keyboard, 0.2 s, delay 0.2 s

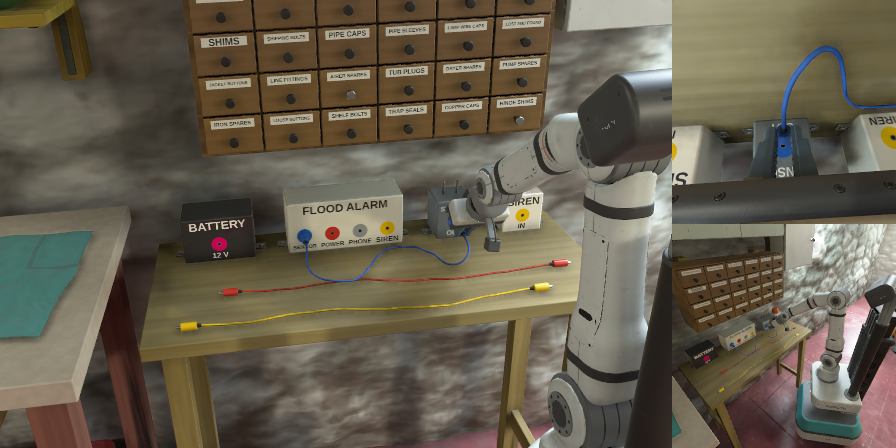R 245 644 1277, -15 73 67, -98 -1 -21, 13. Base. Camera 694, -1 44 90, 100 3 0

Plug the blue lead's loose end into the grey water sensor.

> a1 w7 x12
